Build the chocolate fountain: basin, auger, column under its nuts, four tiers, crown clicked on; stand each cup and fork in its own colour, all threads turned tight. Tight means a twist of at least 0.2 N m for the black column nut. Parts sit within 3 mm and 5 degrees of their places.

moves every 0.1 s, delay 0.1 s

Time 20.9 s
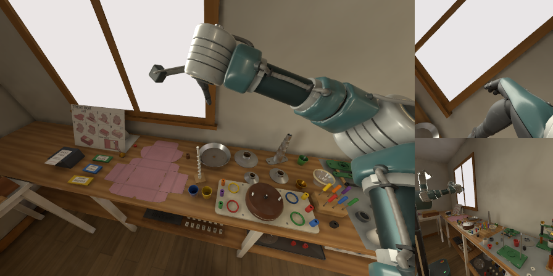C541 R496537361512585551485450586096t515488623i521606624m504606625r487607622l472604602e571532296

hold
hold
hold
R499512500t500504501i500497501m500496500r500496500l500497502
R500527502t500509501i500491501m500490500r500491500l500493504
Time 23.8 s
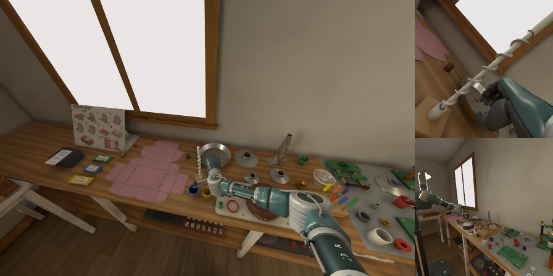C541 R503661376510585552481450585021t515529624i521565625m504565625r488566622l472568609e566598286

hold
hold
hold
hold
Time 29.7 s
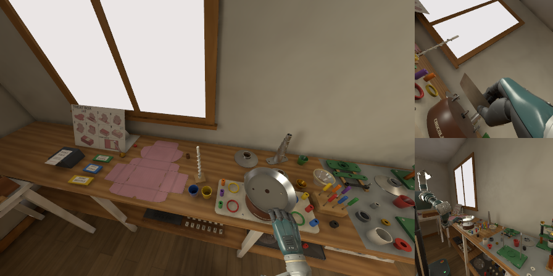C541 R562643304516553583475421555000t518541622i521554625m504551624r488548621l473550609e617580228

R499503500501502499500
R500512501498505499500
R500514501497506499500
R500507501
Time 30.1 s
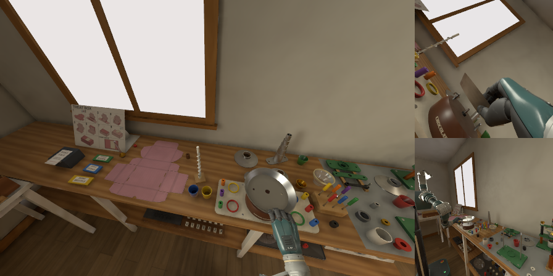C541 R562645304519554582477421557000t518541622i521554625m504551624r488548621l473550609e616582229

hold
hold
R501500499501498500500
R503503499501496500500
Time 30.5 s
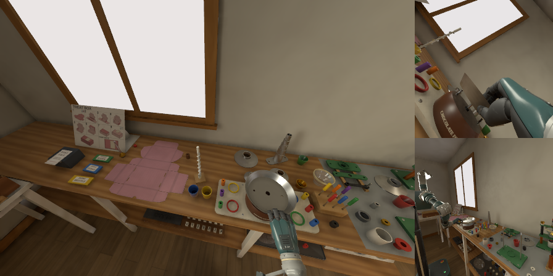C541 R563647305521556580478423560000t518541622i521554625m504550624r488548621l473550609e615583230

R502503499501496499500
R499502498500499499500
R497501498500501500500
R496501498501502500500
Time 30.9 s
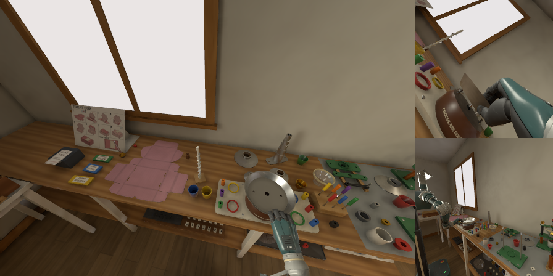C541 R564649305518557580476424560000t518541622i521554625m504551624r488548622l473550609e616582229

R497501499501503500500
R498501500
R498502500500501500500
R499503500
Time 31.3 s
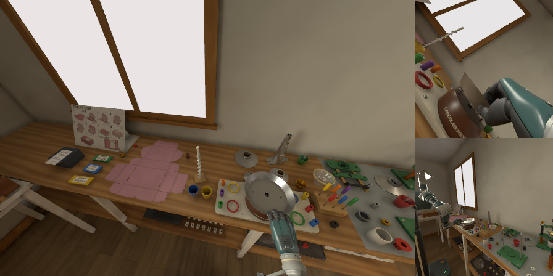C541 R563650305520558579478424561000t518541622i521554625m504551624r488549622l473550609e615583230

R500503499500498500500
R501503498
R501503498501498499500
R500503498
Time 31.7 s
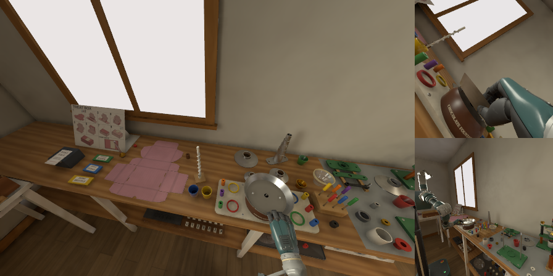C541 R564652305519559578477425562000t518541622i521554625m504551624r488548622l473550609e615583230

R499503499
R498504499501501500500e498503505
R497504500501502500500
R497503500
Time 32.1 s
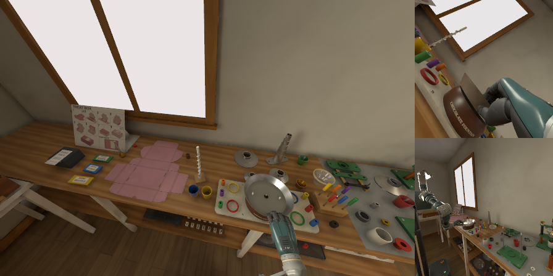C541 R564654304519560578477425562000t518542622i521554625m504551624r488548622l473550609e615584231

R498502499
R499501499
R499500499t496539474m501490494r501491495l503498499
hold
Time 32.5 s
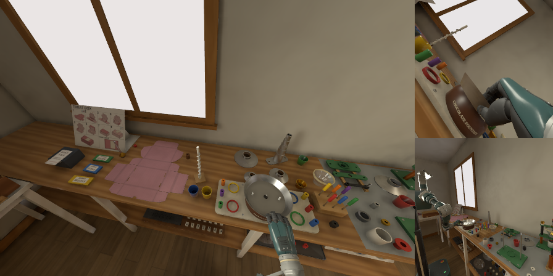C541 R563656305519560578477425563000t518542622i521554625m504551624r488548622l473550609e614586232

R499499499r502493496
Rm502489494r502496497l501499499
R499500499500500500500t499531483i498478489m502491495r501497498
Rt498511495i500492497m501497498r500498499l501500500
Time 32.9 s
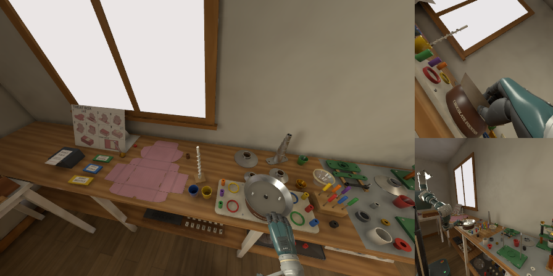C541 R564656305519559578477425563000t517542622i521554625m502550624r488548621l474550608e614586232

Rt500499500i500501500m500501500r499500500l501500500
Rt499499500m500501500r499501500l500501500
Rt499499500i499501500m500502500r499502500l500502500
Rt499498500i500502500m500502500r500502500l500503500
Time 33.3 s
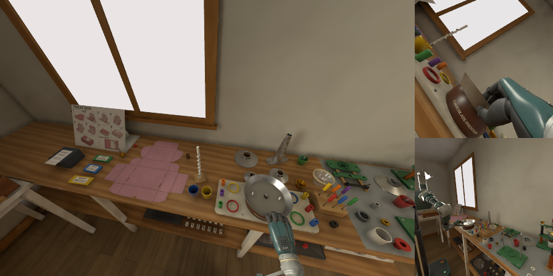C541 R564656305519560578478425563000t518539623i521556625m502552624r487549622l473551608e614586232

Rt499495500i500505500m500507500r500507500l500507501
Rt498489501i500510500m501512501r500515500l500512501
Rt498491501i500508500r500512500l499512501
Ri500504500r501509500l500508500
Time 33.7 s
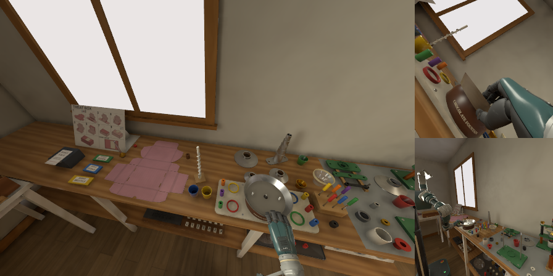C541 R564656305519560578478425563016t517532623i521564625m503561625r486560621l473561609e614586233

Rm501502500l500505500
Ri500499500
R499498499
R501491495
R503483490
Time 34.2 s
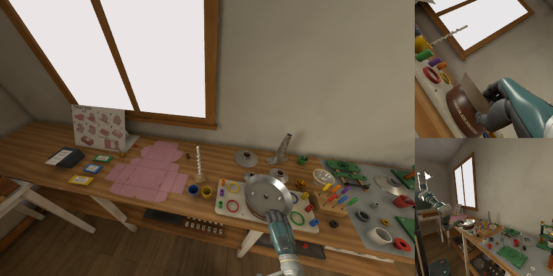C541 R564656305519560578478425563022t515528624i521565625m504565625r487566621l473568609e614586232

R504479487
R503480487
R501487492
hold
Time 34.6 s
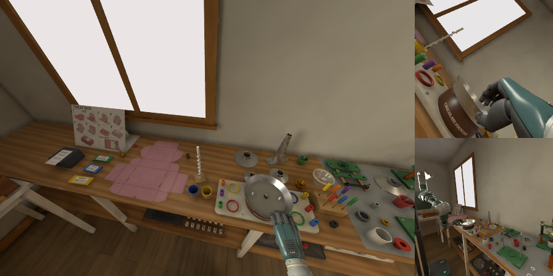C541 R565649300519560578478425563022t515528624i521565625m504565625r487566621l473568609e617580227

hold
hold
hold
hold
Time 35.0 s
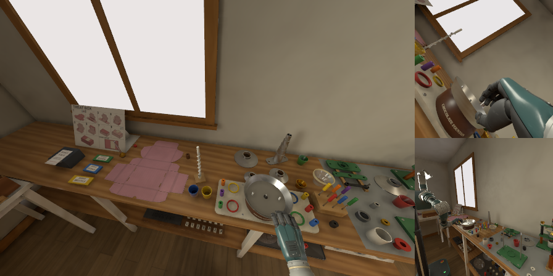C541 R565648300519560578478425563022t515528624i521565625m504565625r487566621l473568609e617579226

R499500499
hold
R499500499
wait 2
Rt500499501i500502501
Rt499491502i499512502m500492494r501495498l500499499
Rt499477503i497526502m501481477r501482485l503487494
Rt500467499i495534498m502480462r502473463l506475480
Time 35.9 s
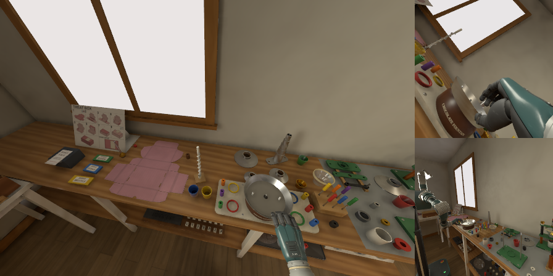C541 R565648300519560578478425563029t515523626i520573627m504560621r488563620l473566609e617579226

Rt500470497i495527496m501489464r502481453l506474463
Ri498515496m501497474l504486458
Rt500491498i499505498m501499490l501497473
Rm500499494r500499496l500500491
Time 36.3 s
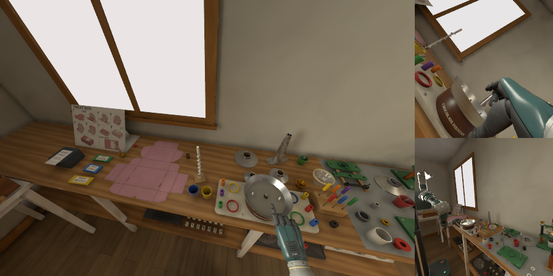C541 R565648300519560578478425563069t515490623i516605624m506544578r490539571l479538566e617579226

Rm500500497r500500498l500500498
Rr500500498l500500498
Rl500500498
Rr500500498l500500499
Rl500501499
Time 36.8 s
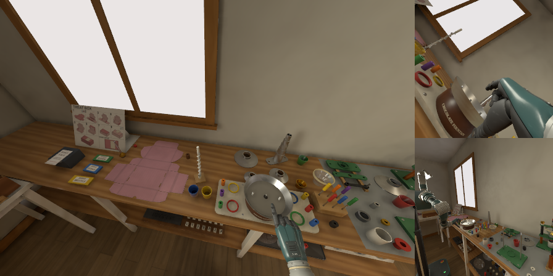C541 R565648300519560578478425563072t515488623i515605624m506543575r490539567l479538560e617579226

Rr500501499
Rr500501499
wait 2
R488491501498503504500t500502501i499494502
R477482504496506508500t500507502i499487502
R467478511494509512500t500512501i500483501e495509517
R464479518494511514500t500513501e492515528
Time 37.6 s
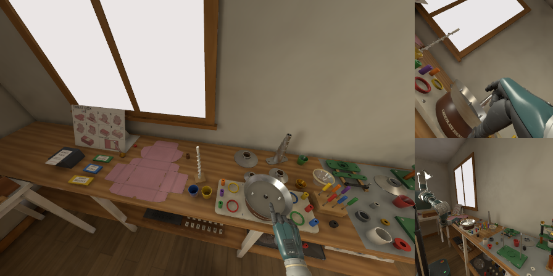C541 R561645300519563575484426565066t515490624i515599625m506543575r490540566l479539559e617580227

R463481524493511515500i500491500
R464484528493511514500i500489500
R464487530493512514500t500504498i500488500
R464489530493512515500t500508499i500490500e473524542
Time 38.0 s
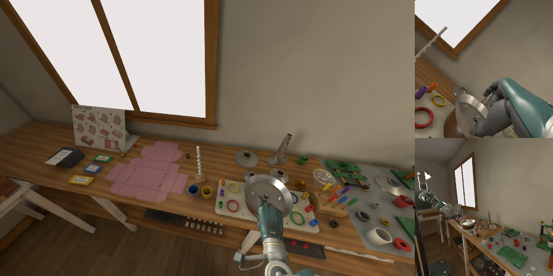C541 R547637309516573566510432573045t515503625i515583626m506543575r490540566l479539559e612588240

R464490530493511515500t500510500i500495500e471520541
R465490531493511515500t500512500e468518539
R466491531493511514500t500504500i500495499e466518536
R465492530493511514500t501519497i502478495m500500498r500501498l500500499e463516534
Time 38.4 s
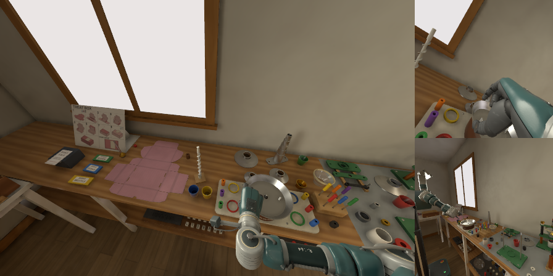C541 R532634322509582556536445575030t515514625i515574625m506543574r490540566l479539559e599598257

R465492530493512515500t500502500i500501500m500501500r500501500l500500501e462515531
R465493530493512515500t500506499i500499500l500499500e460513529
R466494530493511515500t500496501i499512502m500500501r500500501l500500501e460511526
R466493530494511514500e459509524
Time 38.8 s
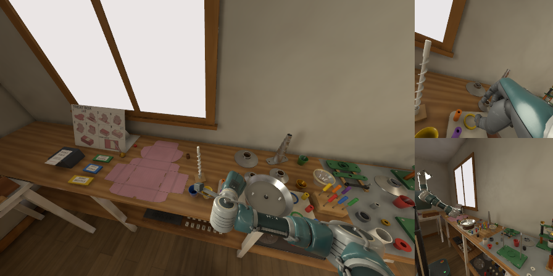C541 R518631334500589546558463572018t515522624i516568625m506544574r490541566l478539559e583604270

R466493529494511514500e457507522
R465494529493511515500e456504520
R465494529493511515500e456502519
R467496528494511514500e458500516
